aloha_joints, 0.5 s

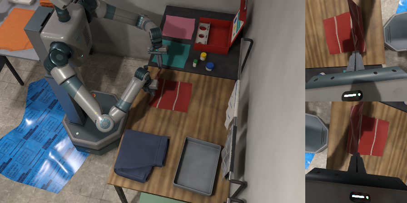R joints 52 31 -52 114 60 -101 -26, 581 -111 940, 17 20 -96, 98 0 18, 2. L joints 48 29 -47 114 58 -104 -29, 582 119 940, 17 -21 -96, -99 0 -17, 2. Torso joints 763. Base. Camera 841 -1107 2436, -14 53 -84, 97 22 -2
[0.846, 0.514, -0.814, 1.992, 1.019, -1.809, -0.510, 0.01, 0.902, 0.535, -0.904, 1.993, 1.044, -1.758, -0.454, 0.01, 0.763, 0.000, 0.000, 0.000]

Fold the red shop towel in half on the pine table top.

[0.845, 0.516, -0.813, 2.001, 1.020, -1.814, -0.504, 0.02, 0.902, 0.537, -0.903, 2.002, 1.045, -1.762, -0.448, 0.00, 0.763, 0.109, -0.006, -0.004]
